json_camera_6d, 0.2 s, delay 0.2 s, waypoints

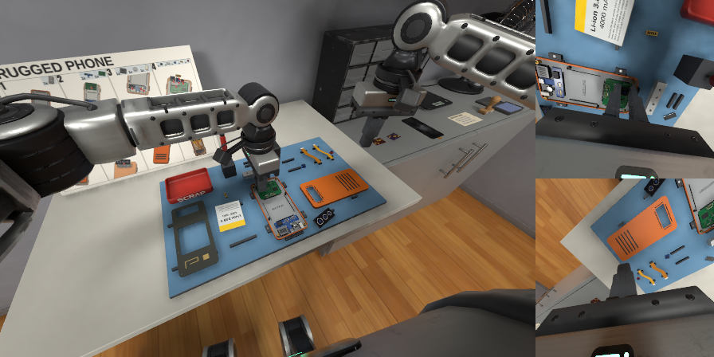R 223 -86 438, 0 67 74, -100 1 -1, 0. L -19 13 492, 0 68 73, -40 -67 62, 14. Base. Head -15 47. Camera 405, 0 -68 -74
{"right": {"position": [0.223, -0.086, 0.438], "rotation": [0.018, 0.738, -0.675, -1.000, 0.015, -0.010], "gripper": 0.000}, "left": {"position": [-0.019, 0.013, 0.492], "rotation": [-0.916, 0.293, -0.274, -0.401, -0.674, 0.621], "gripper": 0.014}, "base": [0.000, 0.000, 0.000], "head": [-0.260, 0.828]}

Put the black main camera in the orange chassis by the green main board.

{"right": {"position": [0.223, -0.086, 0.437], "rotation": [0.018, 0.738, -0.675, -1.000, 0.015, -0.010], "gripper": 0.000}, "left": {"position": [-0.019, 0.016, 0.496], "rotation": [-0.916, 0.294, -0.272, -0.401, -0.674, 0.621], "gripper": 0.024}, "base": [0.000, 0.000, 0.000], "head": [-0.262, 0.828]}
